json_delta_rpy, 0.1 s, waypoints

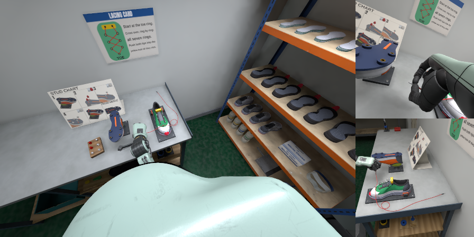R 580 17 98, 40 13 -91, 86 -41 32, 0, tips 23 47 128, 27 65 130, 8 54 75, -13 52 67. Base. Camera 94 -36 822, 51 -28 -81, -48 -88 0

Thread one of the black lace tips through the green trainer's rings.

{"arm": {"position": {"x": 6.8, "y": -12.8, "z": -17.4}, "rotation": {"roll": 1.6, "pitch": 5.7, "yaw": -19.7}, "thumb": {"thumb_x": 2.7, "thumb_y": 19.1, "thumb_z": -11.0}, "index": {"index_x": 2.4, "index_y": -18.4, "index_z": -12.8}, "middle": {"middle_x": 0.0, "middle_y": 0.0, "middle_z": 0.4}, "ring": {"ring_x": 0.0, "ring_y": 0.5, "ring_z": -0.5}}, "base": {"forward": -0.2, "left": 0.0, "turn_left": 0.0}}
